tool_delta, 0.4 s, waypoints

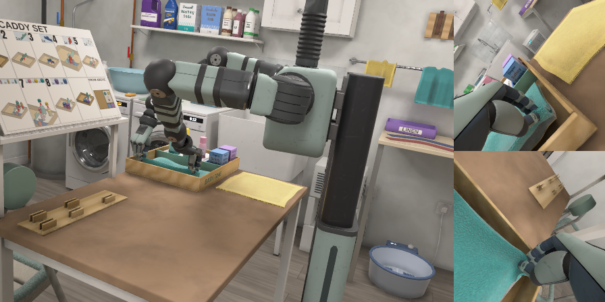R -254 420 1376, 7 98 17, -42 19 -89, 0, tips 17 40 101, 14 52 105, 5 44 103, -8 36 47. L -61 424 1297, 7 99 14, -42 16 -89, 0, tips 13 -38 102, 17 -50 105, 4 -52 105, -11 -45 102. Base. Camera 480, 3 25 97, 99 -12 0

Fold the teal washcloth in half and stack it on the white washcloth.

R500500500500500500515t496483503i505505500m501513501r500499505 L500500500500500500516t500515503i501493500m499494500r500487500
